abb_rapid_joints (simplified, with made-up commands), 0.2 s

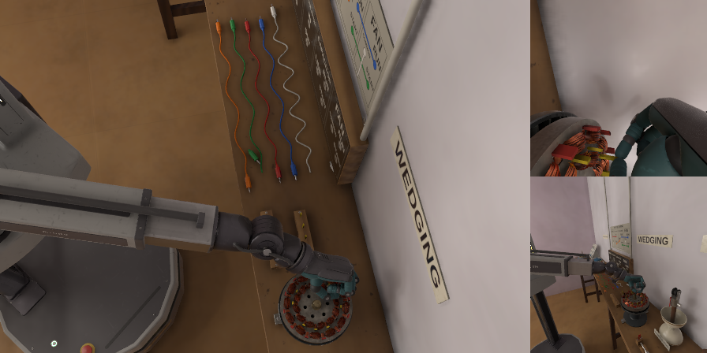R joints -34 80 104 -42 -27 -10, 710 345 149, 65 -37 -66, 55 83 7, 0, tips 17 40 103, 20 53 102, 7 33 76, -8 29 69, -17 31 61. Torso joints 691. Base. Camera 694 116 1342, -22 27 -94, 77 64 0
MoveAbsJ [-33.7,79.6,104.2,-41.7,-26.6,-10.0], v10, fine, tool0;
g_MoveTo 0.0;
Set_thumb [17.4,39.7,103.4];
Set_index [20.2,53.3,102.5];
Set_middle [6.6,32.7,76.2];
Set_ring [-8.0,29.2,69.2];
Set_little [-16.9,30.8,61.3];
Set_torso [691.4];
Set_base [0.0,0.0,0.0];

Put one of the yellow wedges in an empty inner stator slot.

MoveAbsJ [-33.7,79.4,104.7,-42.0,-26.5,-9.7], v20, fine, tool0;
Set_thumb [18.2,41.8,102.4];
Set_index [20.5,51.1,101.2];
Set_middle [6.6,32.7,76.7];
Set_ring [-8.2,29.0,68.1];
Set_little [-16.3,30.9,62.0];
